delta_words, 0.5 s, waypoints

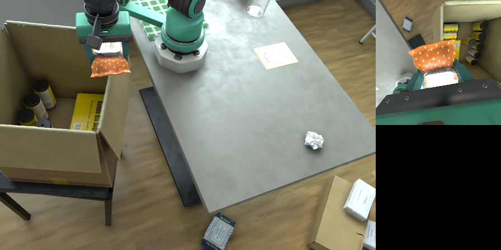R -128 599 550, 0 100 0, -98 0 -18, 68. Camera 1545, 9 84 53, 99 -11 0

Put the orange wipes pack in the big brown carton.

R left 107 down 24 away 45 cw 10 close 3
